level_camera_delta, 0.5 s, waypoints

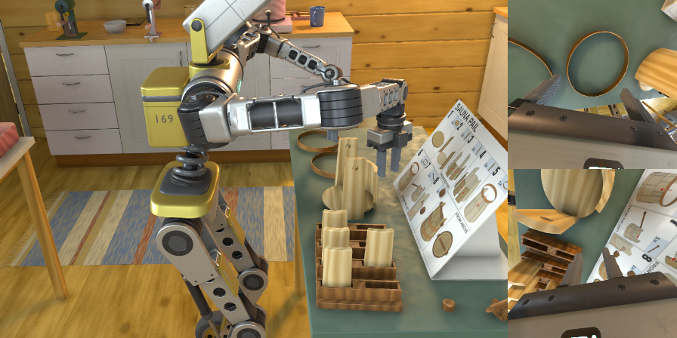R 325 615 1123, 4 100 -3, 85 -2 53, 36. L 238 697 1508, -1 92 -39, -3 -39 -92, 110. Base. Camera 1581, -2 47 88, 100 4 0

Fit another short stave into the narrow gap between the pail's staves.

R414492429495419507500 L500500500 B500500500
